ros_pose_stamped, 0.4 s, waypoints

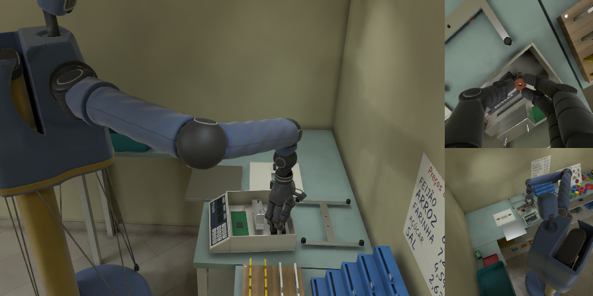R 627 -599 88, 1 0 -100, -93 -37 -1, 11, tips 0 -18 176, 15 16 177, -15 15 177. Base. Camera -79 -1553 1048, 39 78 -49, 89 -45 -1
pose: {position: {x: 0.6271, y: -0.5994, z: 0.0876}, orientation: {x: -0.827, y: 0.562, z: -0.001, w: 0.003}}
gripper: {position: 0.0114}
thumb: {thumb_x: 0.0000, thumb_y: -0.0180, thumb_z: 0.1756}
index: {index_x: 0.0152, index_y: 0.0162, index_z: 0.1767}
middle: {middle_x: -0.0152, middle_y: 0.0154, middle_z: 0.1771}
base: {forward: 0.0000, left: 0.0000, turn_left: 0.000}

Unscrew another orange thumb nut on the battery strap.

pose: {position: {x: 0.6263, y: -0.5994, z: 0.0860}, orientation: {x: -0.981, y: 0.193, z: -0.002, w: 0.001}}
gripper: {position: 0.0002}
thumb: {thumb_x: 0.0000, thumb_y: -0.0101, thumb_z: 0.1727}
index: {index_x: 0.0152, index_y: 0.0111, index_z: 0.1748}
middle: {middle_x: -0.0152, middle_y: 0.0094, middle_z: 0.1751}
